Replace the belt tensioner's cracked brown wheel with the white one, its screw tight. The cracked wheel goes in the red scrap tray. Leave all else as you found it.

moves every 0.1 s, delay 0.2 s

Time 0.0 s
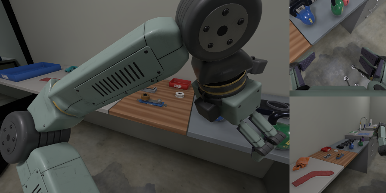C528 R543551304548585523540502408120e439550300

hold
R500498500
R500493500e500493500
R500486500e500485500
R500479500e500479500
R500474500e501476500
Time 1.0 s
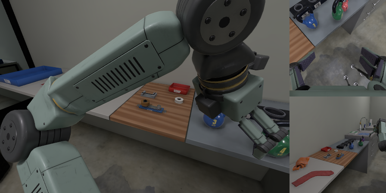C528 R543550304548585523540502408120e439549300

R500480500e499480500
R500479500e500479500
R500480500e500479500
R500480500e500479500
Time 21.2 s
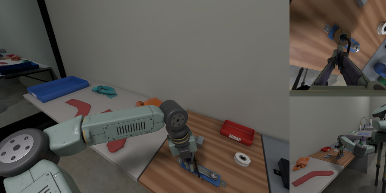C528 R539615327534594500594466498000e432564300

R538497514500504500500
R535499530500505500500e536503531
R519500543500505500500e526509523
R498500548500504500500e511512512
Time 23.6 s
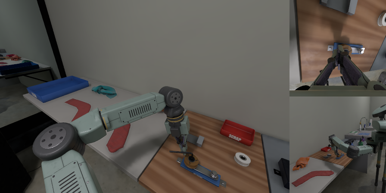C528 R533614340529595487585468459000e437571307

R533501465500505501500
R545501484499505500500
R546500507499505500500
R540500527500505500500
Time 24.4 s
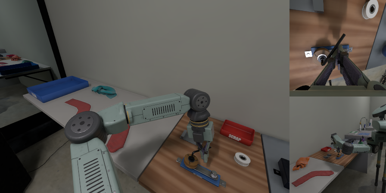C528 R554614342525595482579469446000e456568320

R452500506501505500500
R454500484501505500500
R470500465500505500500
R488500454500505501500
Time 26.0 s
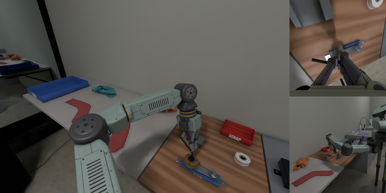C528 R541614348520595476560469426000e452572319

R482499477500503501500
R491498480
R497497486
R499496491500501500500
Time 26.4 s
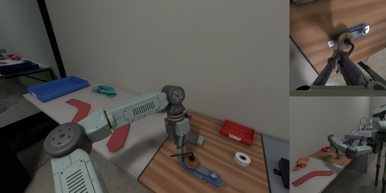C528 R532614341519595476557470424000e443573313

R500495494
R500496495
R500496496
R500497497
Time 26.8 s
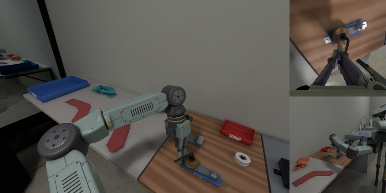C528 R532612336518595476556470423000e441572311

R500498499
hold
hold
hold
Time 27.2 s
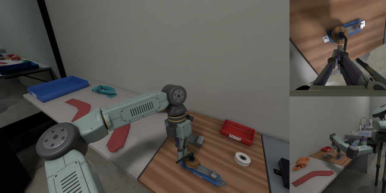C528 R532611336518595476556470423000e441571311

R497500505496500497500
R495500510492500495500
R496499509492500494500
R498498504493501495500
R499496501492501494500
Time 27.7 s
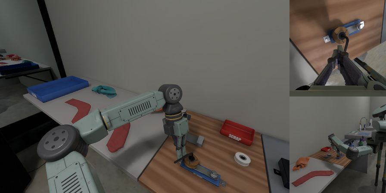C528 R530611338523592469554461426000e441575312

R500495501490500493521
R500495501488501492500
R500496501487503491500
R500497500487504491500
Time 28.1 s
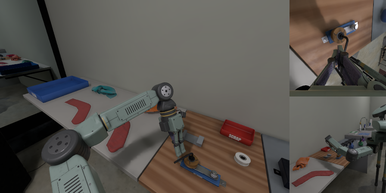C528 R530609339531584456549446432002e441581313

R501498499486504492500
R501499499486505492500e507509506
R501499500487505492500e506502505
R500498500489504493500
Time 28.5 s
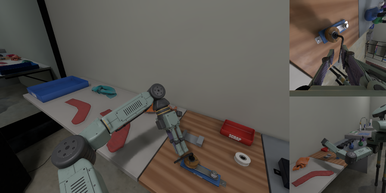C528 R530608339538568438537427442021e445587316

R500498500490503494500
R500499500493503496500
R500500500496502497500
hold
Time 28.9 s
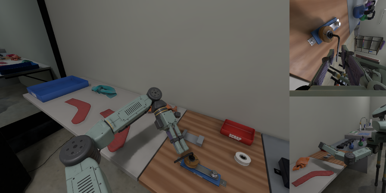C528 R530606339541553426526415454021e447590318

R500500500499500500500
hold
hold
R503504494500500500497
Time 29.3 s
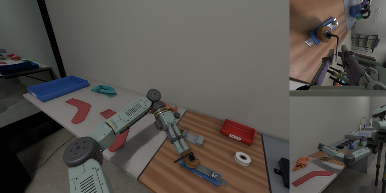C528 R530606339541550424524413456021e448591318

R506507488
R506507488
R504506492
R503504495
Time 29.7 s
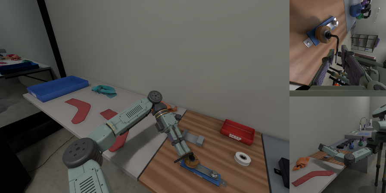C528 R532608336541550424524413456021e447593317

R502502497
hold
hold
R500500500500500500482
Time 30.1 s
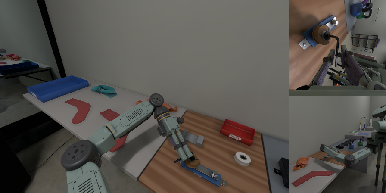C528 R533610334541550424524413456018e446594316

hold
hold
hold
hold
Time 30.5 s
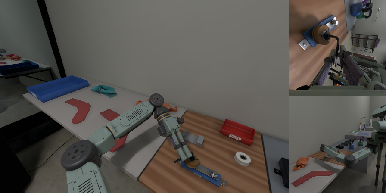C528 R533610334541550424524413456006e446594316

hold
hold
hold
hold
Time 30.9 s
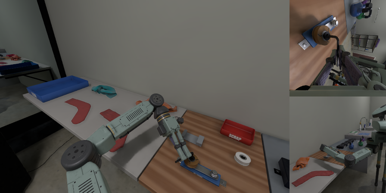C528 R533610334541550424523413456005e446594316

hold
R500496500
R500490500
R500483500501500500500
R501480501502501500500
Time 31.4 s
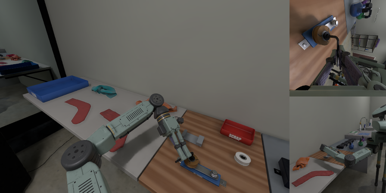C528 R533608334541550424524413456005e446593317

R503487505507504500500
R506496510512506499500e511482508
R508502513515508499500e510474506
R508505513517509499500e511473506
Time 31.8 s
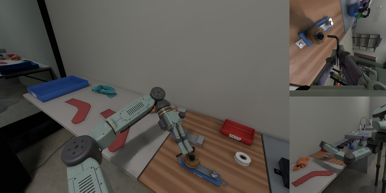C528 R534602335538556426522417449005e449587319

R507506513517509499500
R507506513516508499500e508482503
R508506514517508499500e508476502
R508505514517508500500e507480501
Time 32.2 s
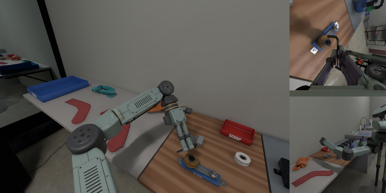C528 R537604341530572437512432428005e453577321

R507505513517508500500
R507505514517508499500
R508505513516508499500
R508505513517509499500
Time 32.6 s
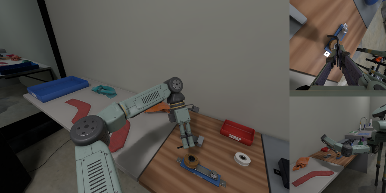C528 R540607347523586454501452412005e456571321

R508505514517509499500
R508505514517508499500
R508505514516508499500
R507505514516509499500
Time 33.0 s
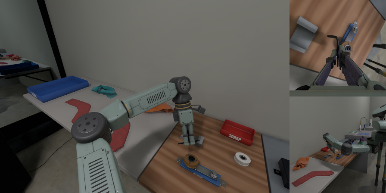C528 R544610353520595474488476404005e457569322

R508505513516509499500
R508504513517508499500
R508504514517508499500
R507504514516508499500
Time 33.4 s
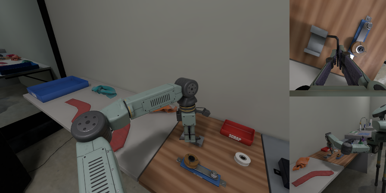C528 R548612359519598495475500403005e457568321

R508505514517509499500
R508505514517509499500
R508504513516508499500
R508505513516508499500
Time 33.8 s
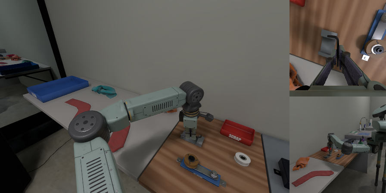C528 R551614366521596518463525411005e456568320

R507507513516508499500
R507509511514507499500
R504514507508505499500
R502519503504502500500
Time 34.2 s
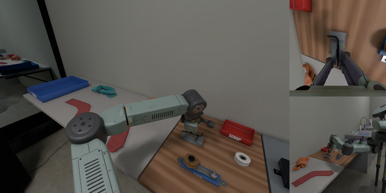C528 R555617371526589537453545424005e453570319

R500517501
R500510500
R499505500
R500503500500500500510
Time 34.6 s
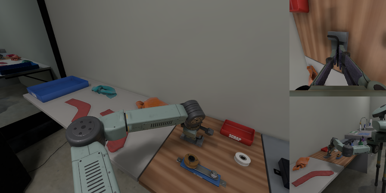C528 R556623373527587542451550428005e453573320

hold
hold
hold
hold
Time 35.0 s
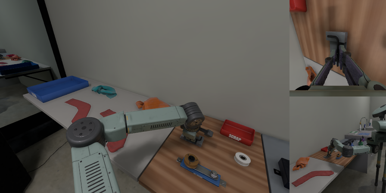C528 R556625373527587542451550428015e453573320

hold
R497492496
R494483491499500500508
R491478485497498501500
R491478480495495501500
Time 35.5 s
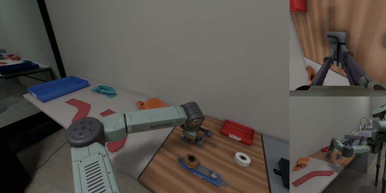C528 R555622371527587542451550428016e451571318

R491483476492491503500
R492490475489488504500
R493494475488486504500
R493495475487486504500
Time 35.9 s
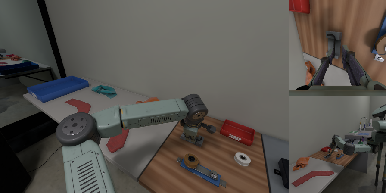C528 R551614362521591536457541420024e452564317

R493494474487487504500
R493493474488487504500
R493494475488487504500
R493494476487487504500
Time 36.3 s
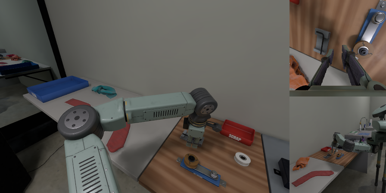C528 R547611351509597522473523406024e454559317

R494496477488487503500
R495500479490489503500
R496507486493493502500
R498513494496496501500
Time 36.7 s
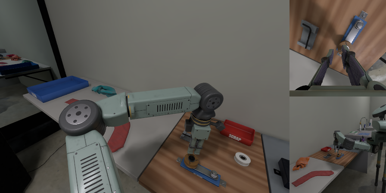C528 R545609341502600506492506401024e456556317

R499513498
R500509499
R500505500
R500503500
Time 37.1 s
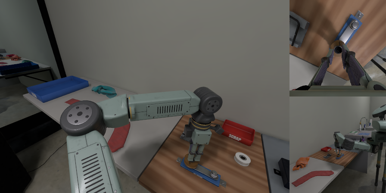C528 R544614338500600500497500400024e456558317

hold
hold
R500500501500500500476
hold
